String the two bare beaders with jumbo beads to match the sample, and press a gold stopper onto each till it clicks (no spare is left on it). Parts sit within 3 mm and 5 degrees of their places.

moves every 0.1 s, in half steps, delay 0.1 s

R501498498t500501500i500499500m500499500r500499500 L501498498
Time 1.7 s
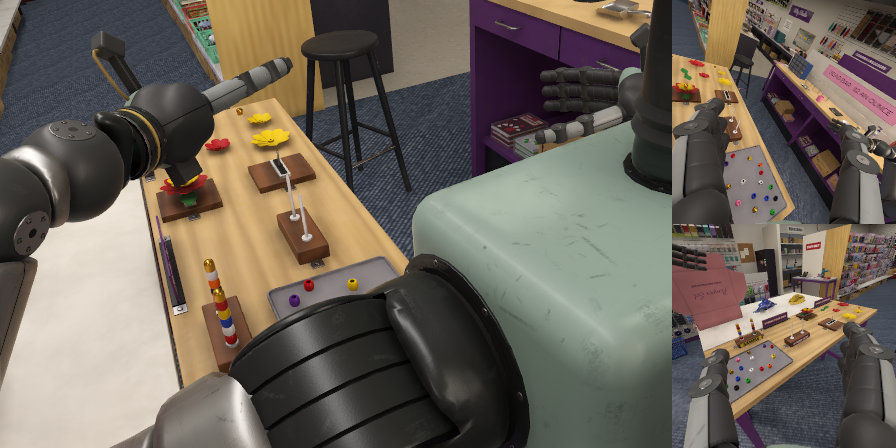C532 R562592454406515531531498595126t500425645i523574647m500574647r477574647e654636389 L462560412533515593588459476126t500576645i523426647m500426647r477426647e411603304

Rt500501498i500495500m500495500r500495500
Rt500512504i500493501m500481505r500481505
Rt500525507i500493501m500476506r500476506
Rt500527507i500491501m500476504r500476504
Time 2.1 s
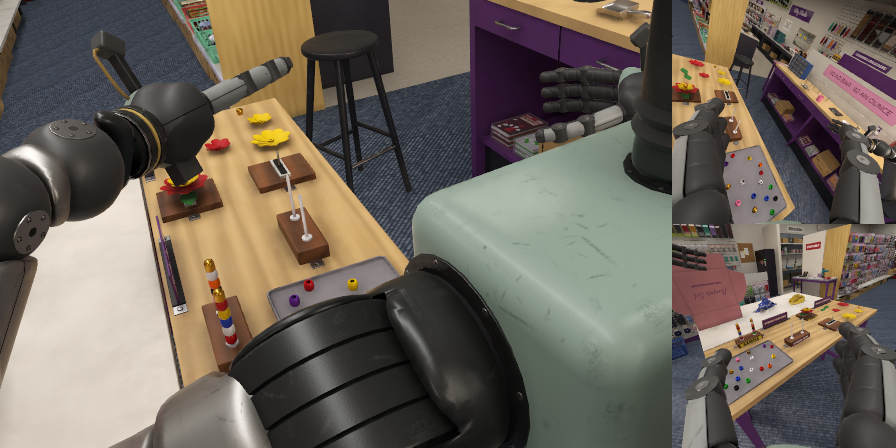C532 R562592455406515531531498595109t500433647i523567647m500560650r477560650e654636389 L462560413533515593588459476126t500576645i523426647m500426647r477426647e411603304

Rt500522504i500492500m500477502r500476502
Rt500514501i500492500m500483500r500476500
Rt500510499i500492499m500486498r500476498
Rt500510499i500492500m500490498r500477497
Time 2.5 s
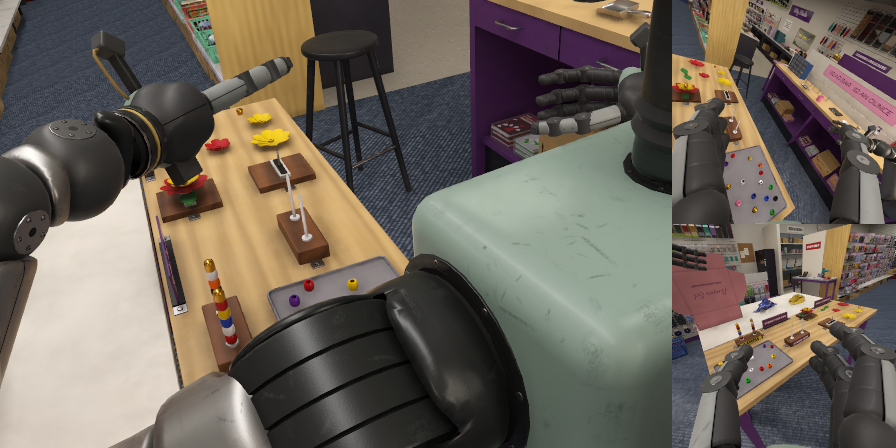C532 R562592454406515531531498595064t500455652i523557648m500536652r477531652e654636389 L462560413533515593588459476126t500576645i523426647m500426647r477426647e411603304

Rt500512497i500492499m500491497r500477495
Rt500514496m500492497r500478493
Rt500514495m500492497r500479492
Rt500511495r500480490
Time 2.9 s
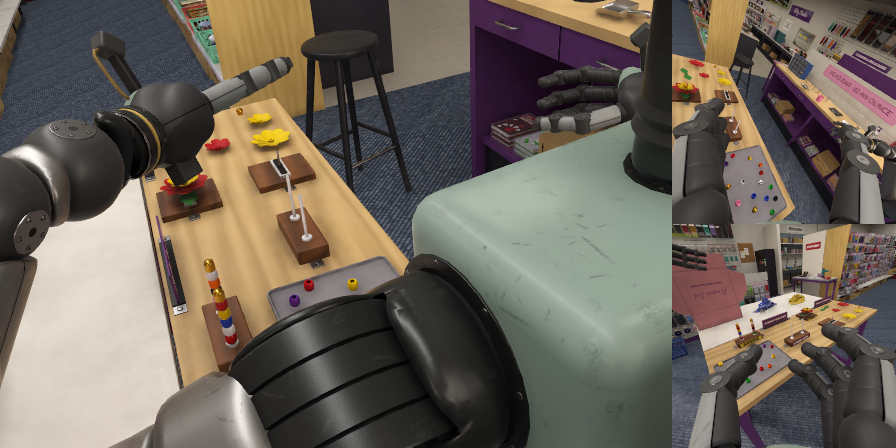C532 R562592454406515531531498595040t500469648i523549647m500526648r477505645e654636389 L462560413533515593588459476126t500576645i523426647m500426647r477426647e411603304

Rt500507497r500481489
Rm500499499r500484489
Rr500489490
R501498496r500493492
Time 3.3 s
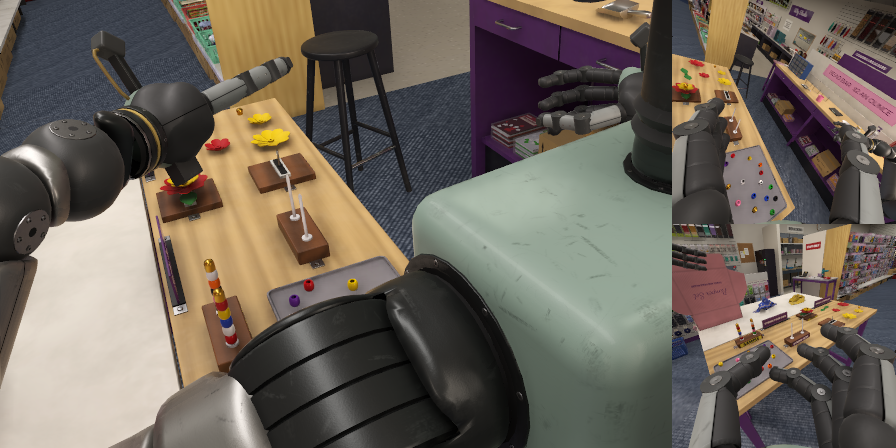C532 R562592454406515531531498595030t500475645i523549647m500523647r477485633e654636389 L462560413533515593588459476126t500576645i523426647m500426647r477426647e411603304

Rr500495493
Rr500496493
R503498497r500497493
Rr500498493
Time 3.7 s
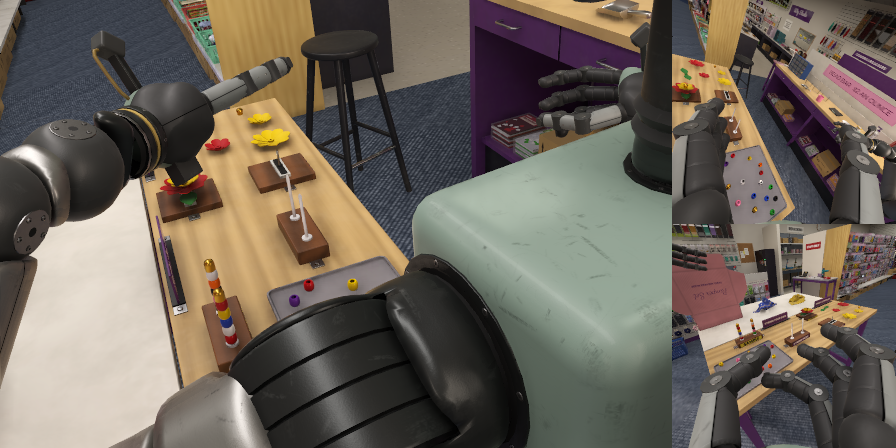C532 R562592454406515531531498595030t500475645i523549647m500523647r477480624e654636389 L462560413533515593588459476126t500576645i523426647m500426647r477426647e411603304

Rr500498493 B500499501
Rr500499493 B498496505
Rr500499493 B496489514
Rr500499493 L504498495 B493480524
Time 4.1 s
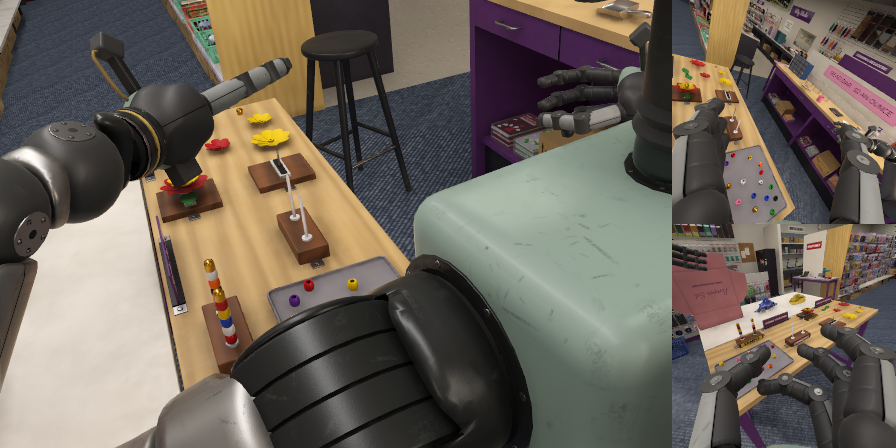C532 R561592454405515529529498596030t500475645i523549647m500523647r477478615e655636391 L462560411531515594588459477126t500576645i523426647m500426647r477426647e413603302

Rr500499493 B490472533
Rr500500493 B488465541
Rr500500493 B486459549
Rr500500493 B485453556
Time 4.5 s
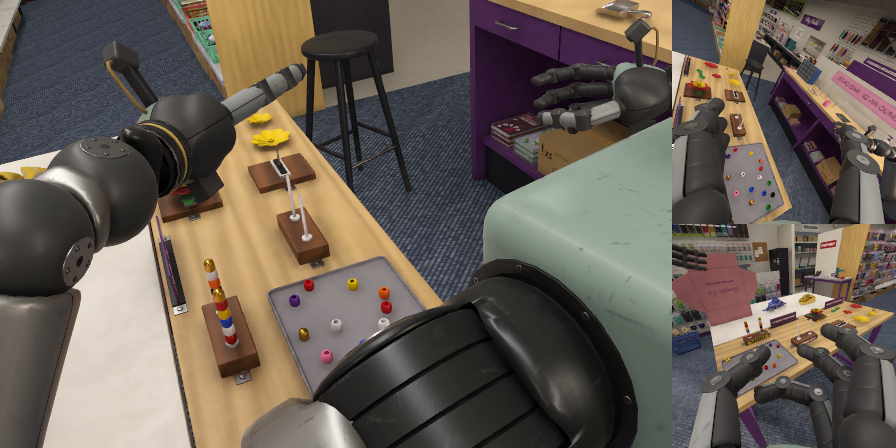C532 R562592457403515518517498598030t500475645i523549647m500523647r477477607e661636404 L468560401520515597590459488126t500576645i523426647m500426647r477426647e432603288

Rr500501493 B483447563
Rr500501493 B482442568
B481437574
B481435577
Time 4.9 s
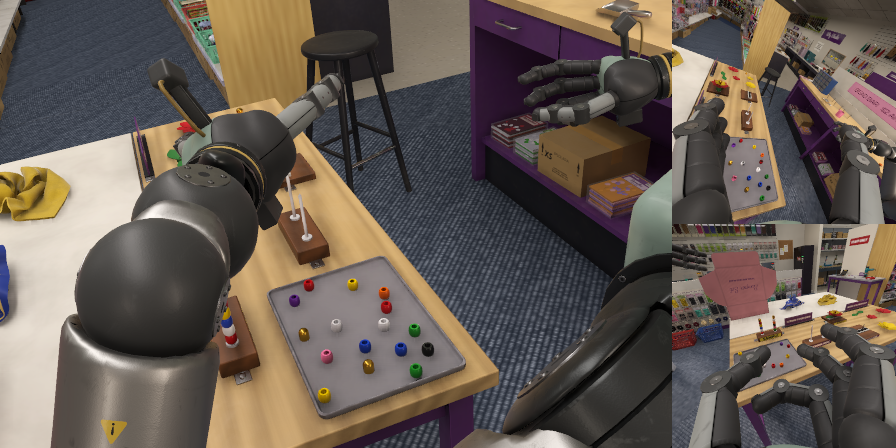C532 R560592460401515498497498600030t500475645i523549647m500523647r477478598e668636430 L479560387500515599591459507126t500576645i523426647m500426647r477426647e467603269

B480433580
B480433580
B480431582
B480432580
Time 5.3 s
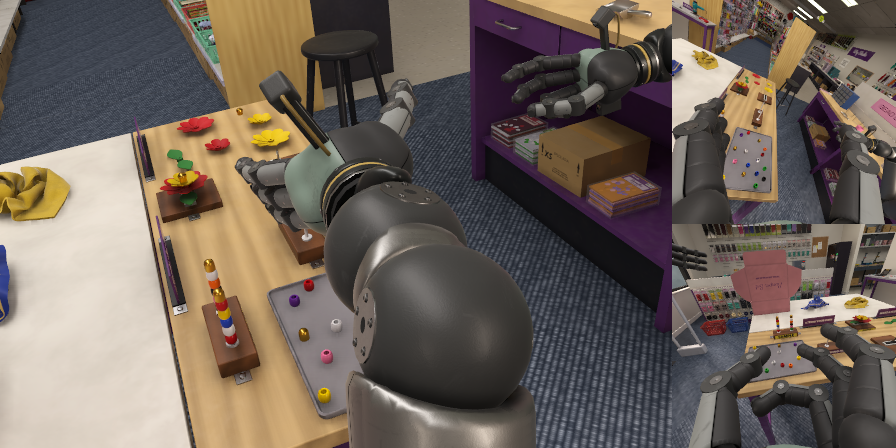C532 R556592464405515473473498596030t500475645i523549647m500523647r477478598e669636461 L496560374476515596586459529126t500576645i523426647m500426647r477426647e514603256

B481435577
B481437575
B482441571
B482444567
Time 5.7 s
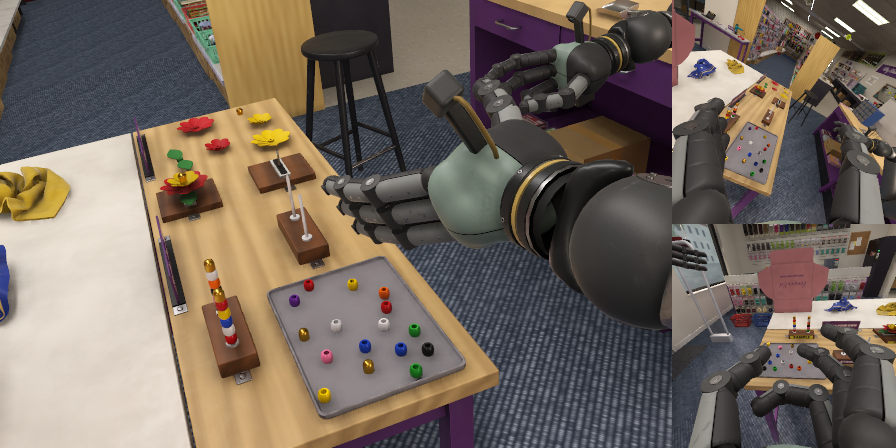C532 R553592468413515453452498588030t500475645i523549647m500523647r477478598e663636490 L514560367455515588578459547126t500576645i523426647m500426647r477426647e558603255

B484450559
B486456553
B488463545
B490469537
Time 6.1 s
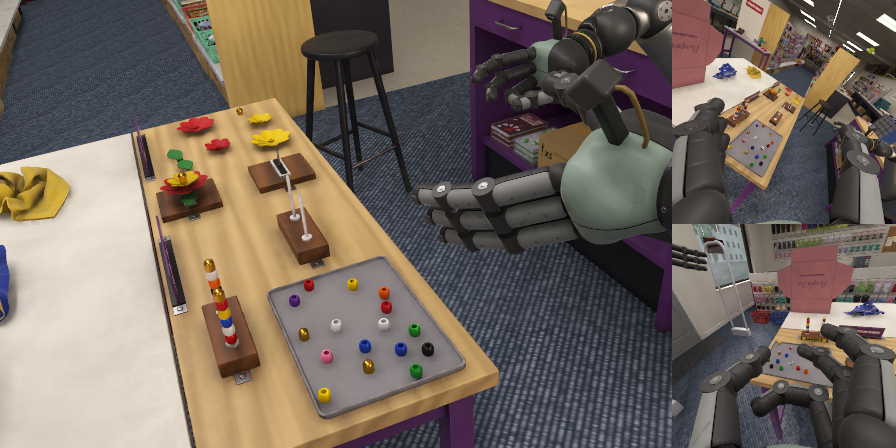C532 R550592470422515439438498579030t500475645i523549647m500523647r477478598e655636509 L529560364441515579569459559126t500576645i523426647m500426647r477426647e589603260

B491476529
B494485519
B497492510
hold
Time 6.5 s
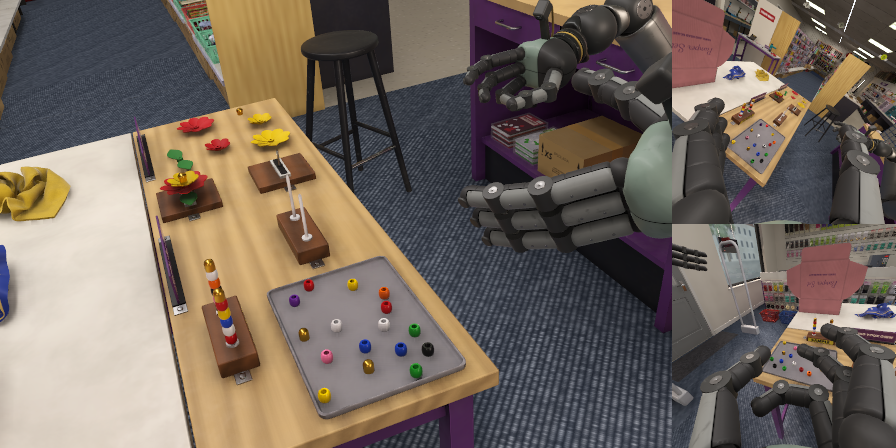C532 R549592471426515434433498575030t500475645i523549647m500523647r477478598e651636516 L534560363436515575565459564126t500576645i523426647m500426647r477426647e601604264

hold
hold
hold
hold
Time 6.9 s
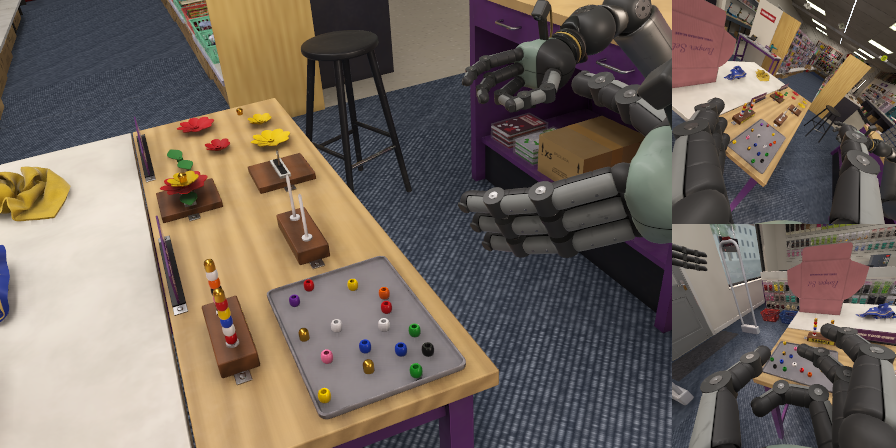C532 R548592470426515435434498575030t500475645i523549647m500523647r477478598e651636516 L533560362436515575565459564126t500576645i523426647m500426647r477426647e601603264

hold
hold
hold
hold
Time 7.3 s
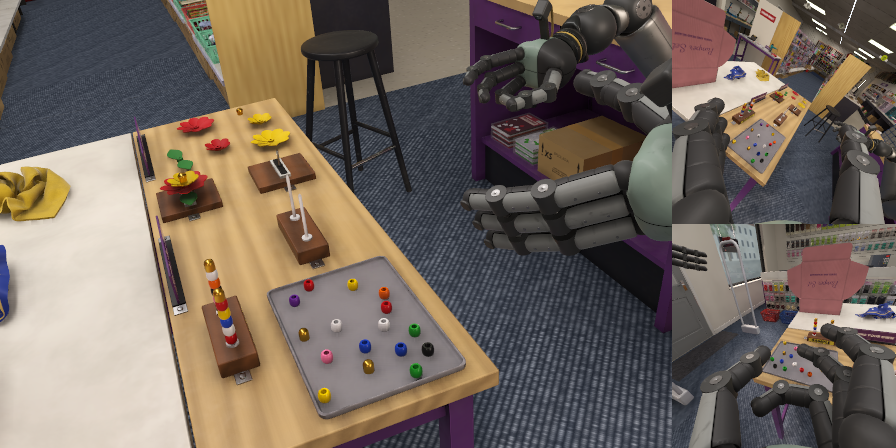C532 R548592470426515434434498575030t500475645i523549647m500523647r477478598e651636516 L534560363436515575565459564126t500576645i523426647m500426647r477426647e601603264

R502500501
R501512508501502498500
R498530519503506497500
R495550532504510495500
R493568543506514492500
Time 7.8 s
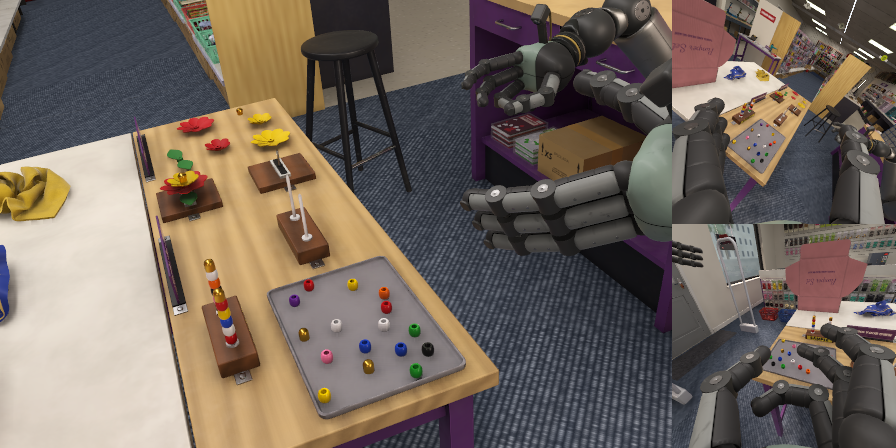C532 R547596473424517437436498577030t500475645i523549647m500523647r477478598e654638514 L534560363436515575565459564126t500576645i523426647m500426647r477426647e601603264

R492578551506520489500
R491582552507522488500
R491580549509520489500
R490572544508516491500
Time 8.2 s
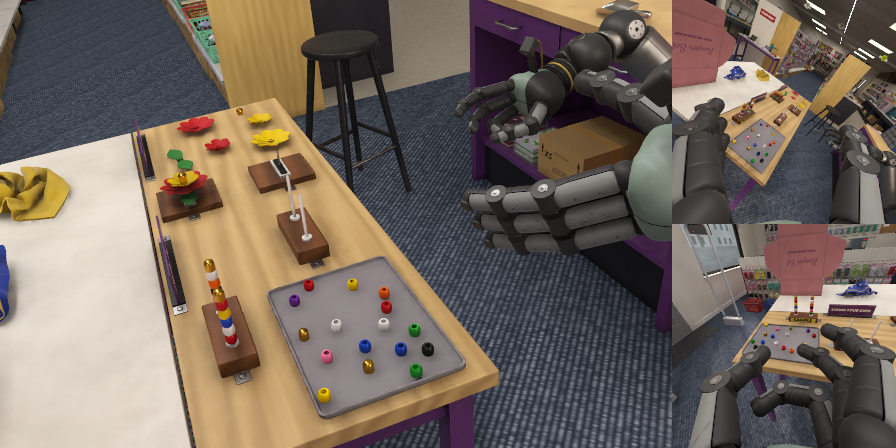C532 R545613484418525449447499585030t500475645i523549647m500523647r477478598e662641508 L534560363436515575565459564126t500576645i523426647m500426647r477426647e601603264

R492556535506512492500
R497536523504508495500
R501518511
hold
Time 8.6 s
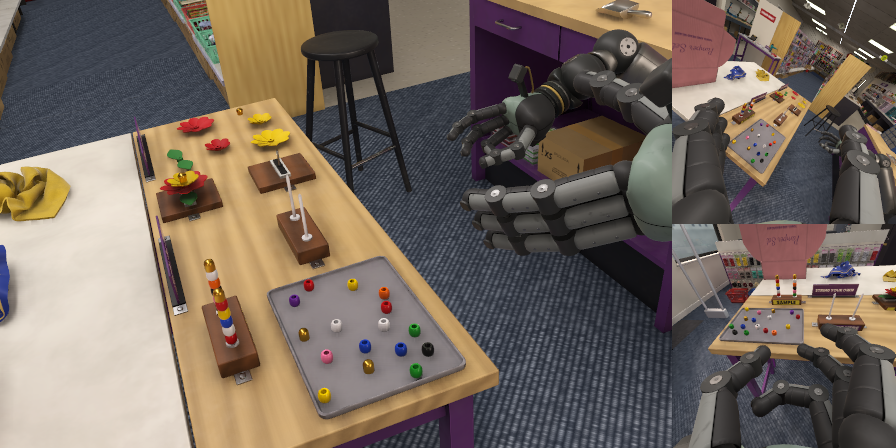C532 R543625491416531456453498588030t500475645i523549647m500523647r477478598e664642506 L534560363436515575565459564126t500576645i523426647m500426647r477426647e601603264

hold
hold
R487504494501502498500
R469510488500504497500
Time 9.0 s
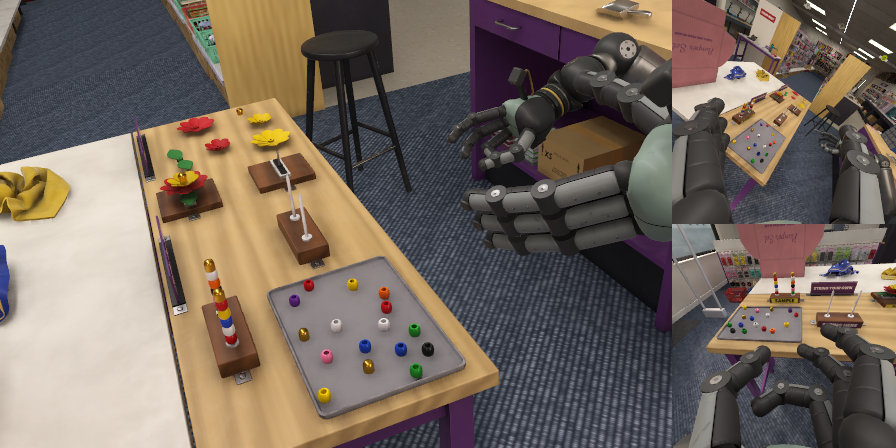C532 R542625490415531457454498589030t500475645i523549647m500523647r477478598e663642506 L534560363436515575565459564126t500576645i523426647m500426647r477426647e601603264

R448520478501506496500
R432528473502508494500
R420532469503510493500
R417534466505514491500
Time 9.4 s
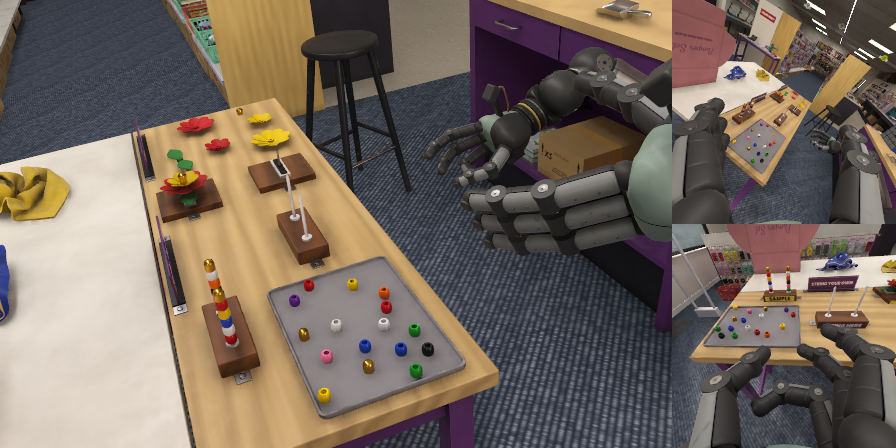C532 R528631485415535462459499591030t500475645i523549647m500523647r477478598e652644506 L534560363436515575565459564126t500576645i523426647m500426647r477426647e601603264

R415534465506516489500
R415534465504516488500
R417534466504514488500
R417534466504514488500
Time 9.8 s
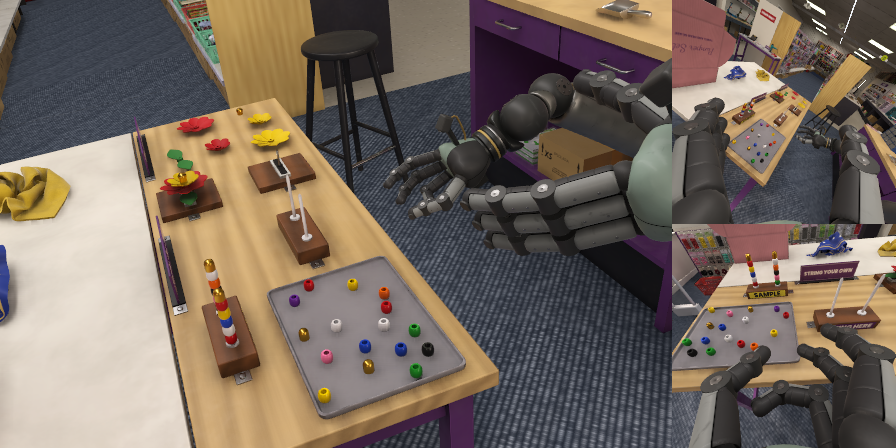C532 R509639478414544472469499595030t500475645i523549647m500523647r477478598e635646503 L534560363436515575565459564126t500576645i523426647m500426647r477426647e601603264

R415534465504516488500
R414534463505516491500
R415534465505516491500
R415534465505514491500
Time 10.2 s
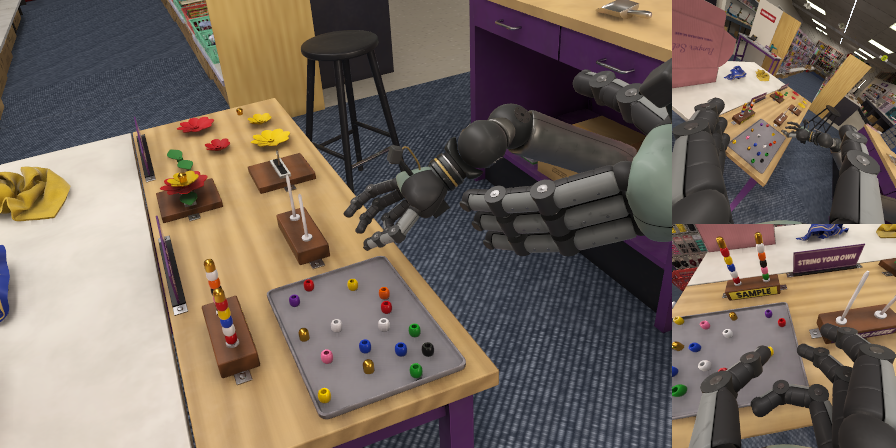C532 R490647471416551483480498598030t500475645i523549647m500523647r477478598e618648494 L534560363436515575565459564126t500576645i523426647m500426647r477426647e601603264

R420532466503512493500
R430530472503510493500
R445522479502508494500
R464512487
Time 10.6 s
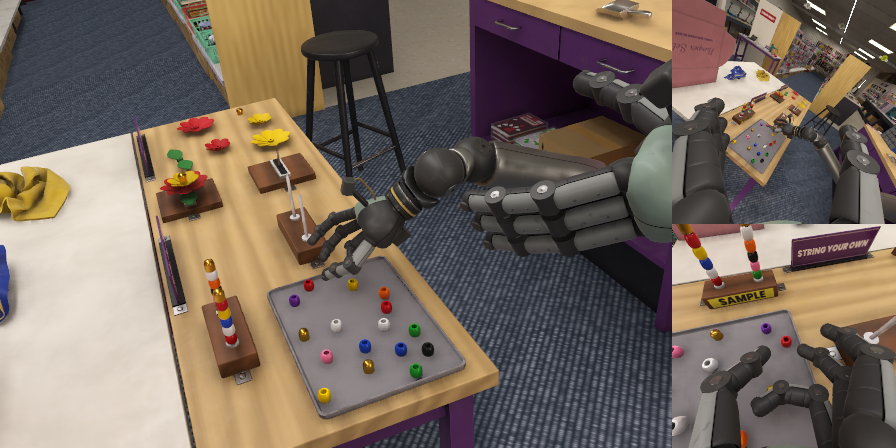C532 R474653465418557491487497599030t500475645i523549647m500523647r477478598e605646487 L534560362436515575565459564126t500576645i523426647m500426647r477426647e601603264

R484506495500502500500
hold
hold
hold
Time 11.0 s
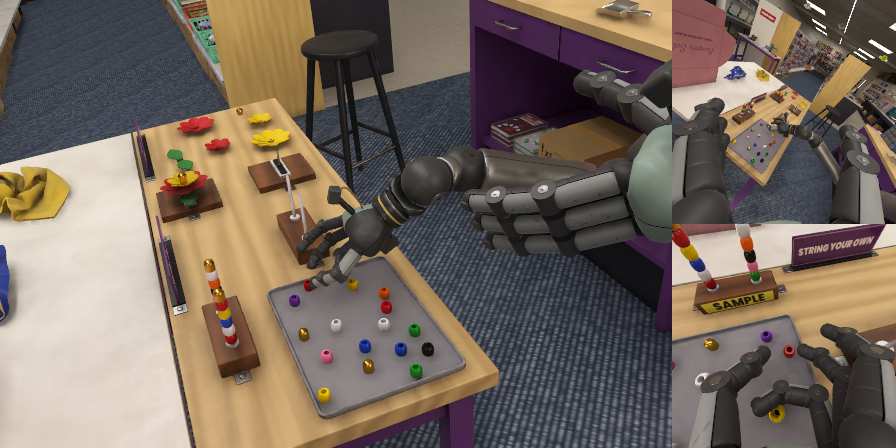C532 R472654464418557492487497599030t500475645i523549647m500523647r477478598e603645486 L534560363436515575565459564126t500576645i523426647m500426647r477426647e601603264

hold
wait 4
R493506502
R485516503
R486522501500498500500
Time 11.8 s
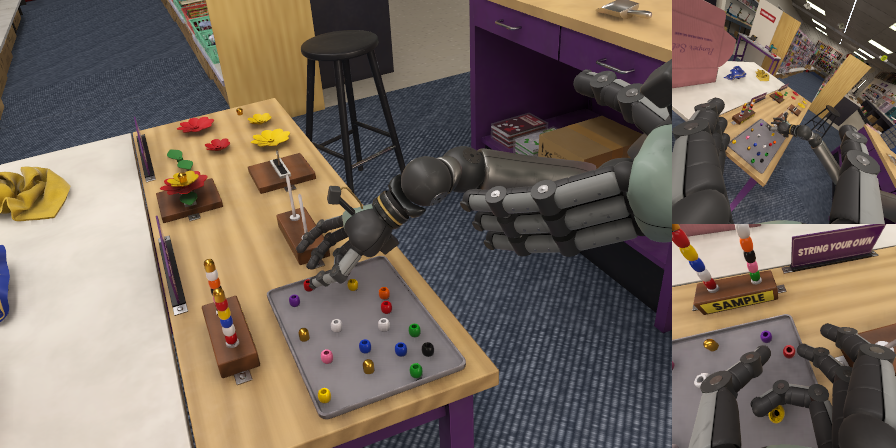C532 R470655464418557492488497599030t500475645i523549647m500523647r477478598e602645486 L534560363436515575565459564126t500576645i523426647m500426647r477426647e601603264

R496522499
R502514494
R504506488
R502506491
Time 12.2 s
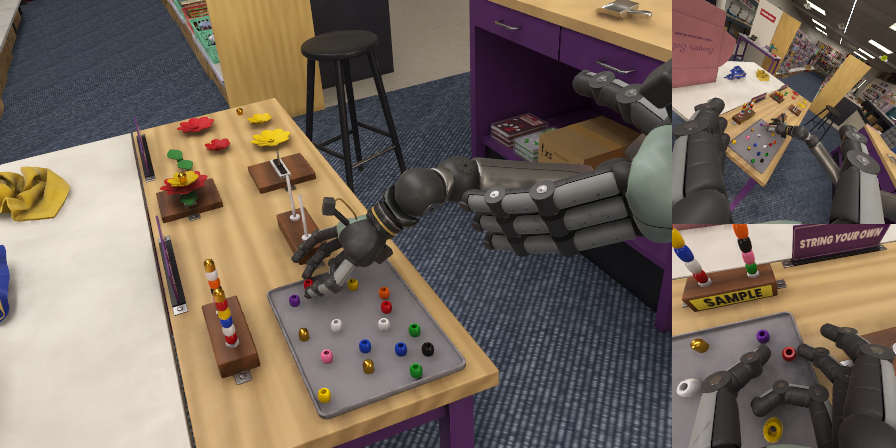C532 R469660463418557491487497599030t500475645i523549647m500523647r477478598e602645485 L534560363436515575565459564126t500576645i523426647m500426647r477426647e601603264

R503510497
hold
hold
hold
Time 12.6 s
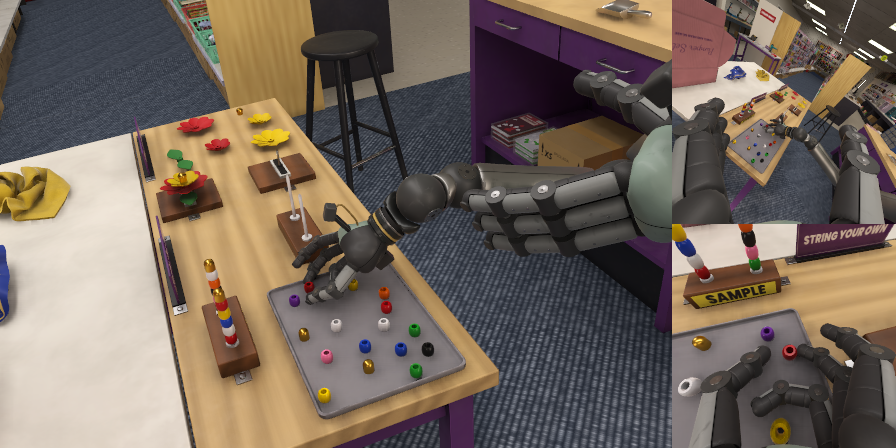C532 R469661462418557491487497599030t500475645i523549647m500523647r477478598e603645485 L534560363436515575565459564126t500576645i523426647m500426647r477426647e601603264

R502500501t500503500m500497501
Rt500507501
Rm500497501
Rt500506500m500497501
Rm500497501
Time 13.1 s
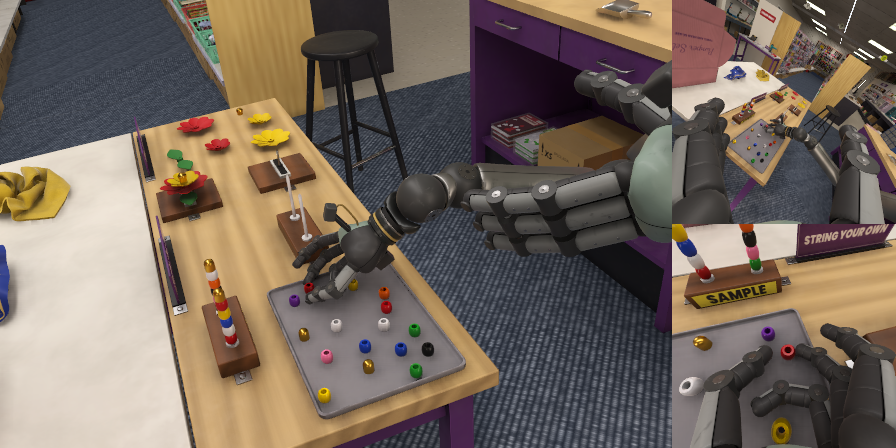C532 R469661462418557491487497599024t500479646i523549647m500520648r477478598e603645485 L534560362436515575565459564126t500576645i523426647m500426647r477426647e601603264

Rm500496500
Rm500495500
Rm500495500
Rm500495500
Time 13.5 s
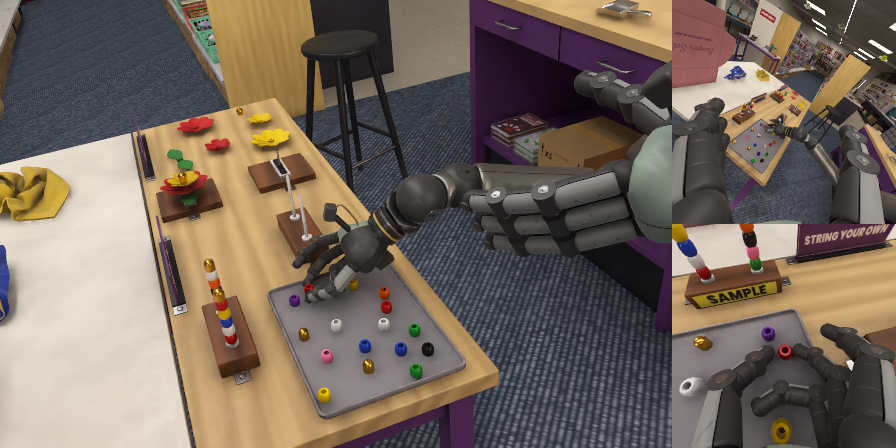C532 R469661462418557491487497599019t500480646i523549647m500516648r477478598e603645485 L534560362436515575565459564126t500576645i523426647m500426647r477426647e601603264

Rm500494499
Rm500494499
Rm500493498
Rm500492497
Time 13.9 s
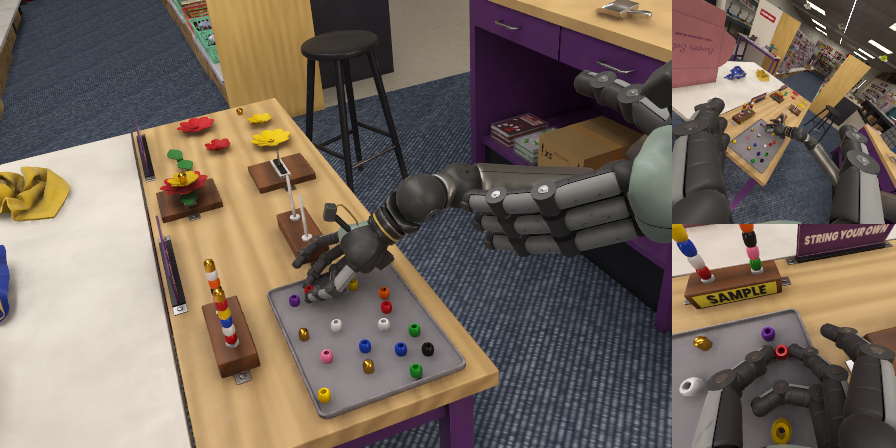C532 R469661462418557491487497599014t500480646i523549647m500512648r477478598e603645485 L534560362436515575565459564126t500576645i523426647m500426647r477426647e601603264

R502492504m500492497
R502478504e492494507
R501456506m500492497e485490506
R500438513e480488502
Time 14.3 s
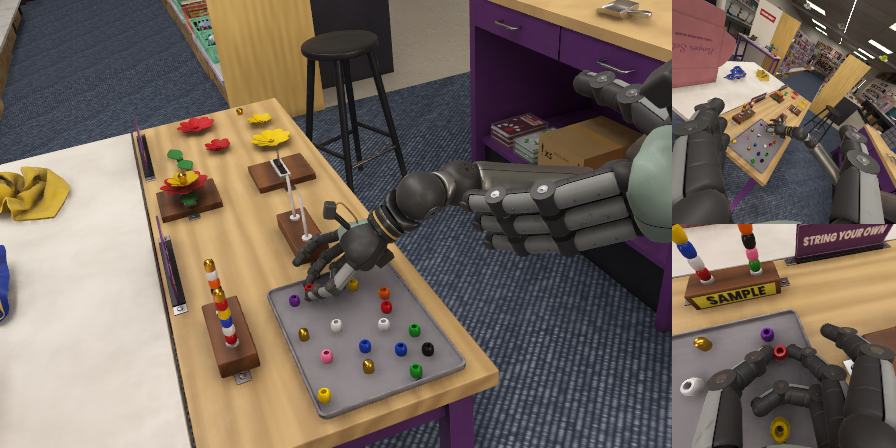C532 R469658462418557491487497599013t500479646i523549647m500510647r477478598e602645486 L534560363436515575565459564126t500576645i523426647m500426647r477426647e601603264

R500426523e476484498
R498422534e470480499
R496422543e465476502
R494422552e461472504
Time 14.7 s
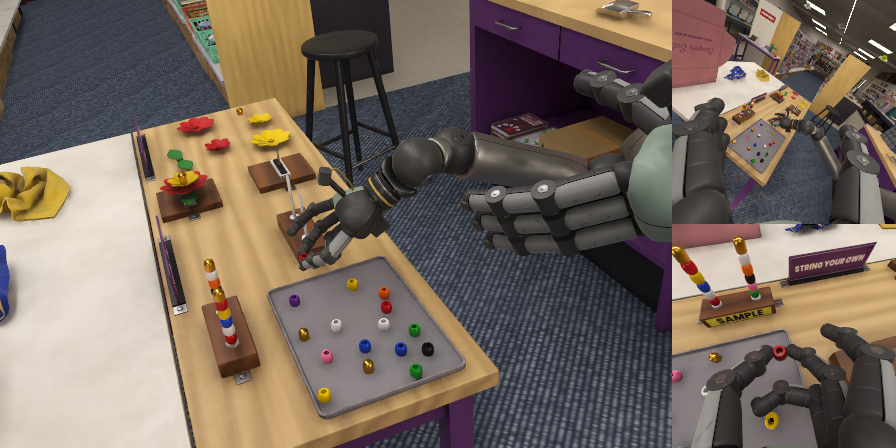C532 R469643468418557491487497599013t500479646i523549647m500509647r477478598e596641486 L534560362436515575565459564126t500576645i523426647m500426647r477426647e601603264

R495426563e461466510
R495438573
R495452579
R494466583
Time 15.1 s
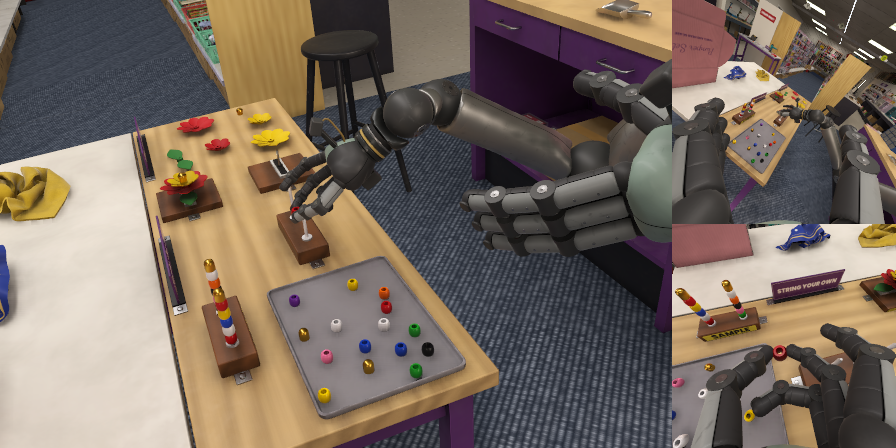C532 R467628482418557491487497599013t500479646i523549647m500509647r477478598e588633489 L534560363436515575565459564126t500576645i523426647m500426647r477426647e601603264

R496482569
R497490552
R500496528
R503498513
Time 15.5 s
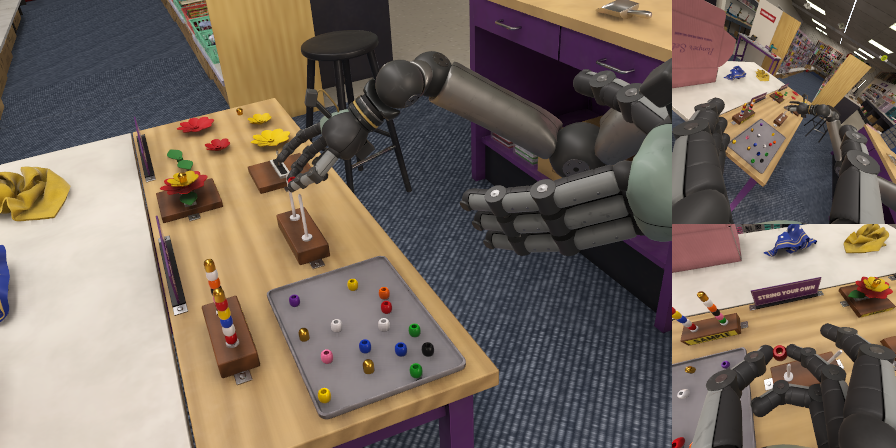C532 R466625495418557491487497599013t500479646i523549647m500509647r477478598e587629493 L534560363436515575565459564126t500576645i523426647m500426647r477426647e601603264

hold
hold
hold
hold
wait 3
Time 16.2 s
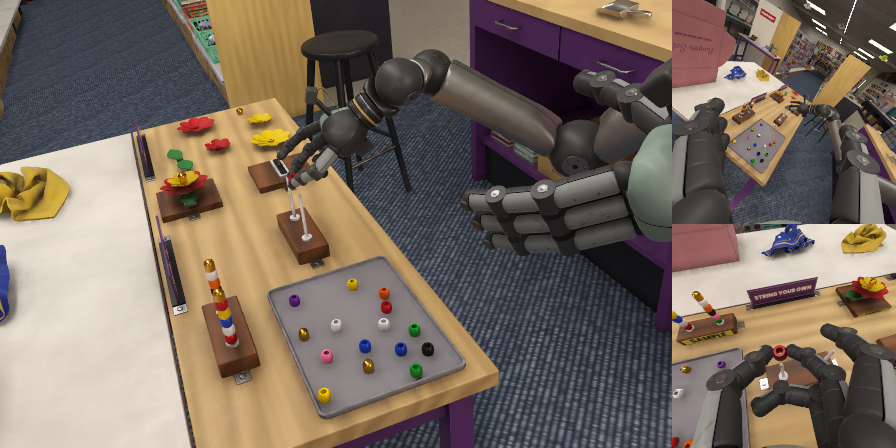C532 R466625496418557491487497599013t500479646i523549647m500509647r477478598e587629494 L534560363436515575565459564126t500576645i523426647m500426647r477426647e601603264

R508510499
R513524500
R510528500
R506524502
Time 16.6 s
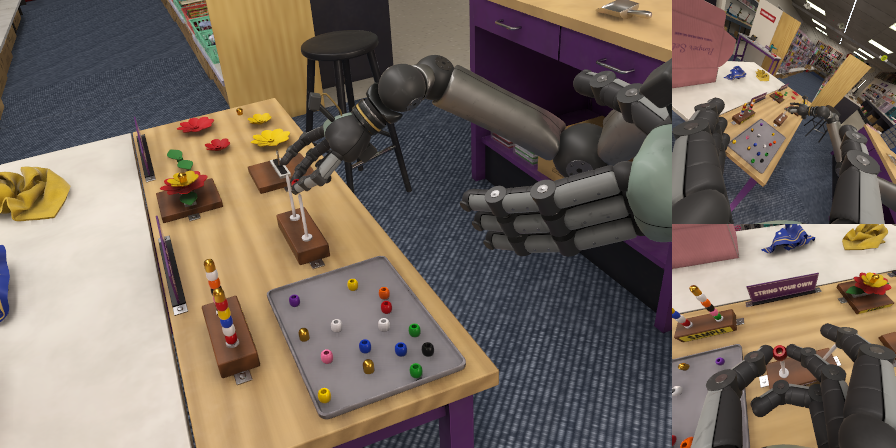C532 R467630496418557491487497599013t500479646i523549647m500509647r477478598e590632493 L534560363436515575565459564126t500576645i523426647m500426647r477426647e601603264

R503524500
R503528500
R503542500
R503558500
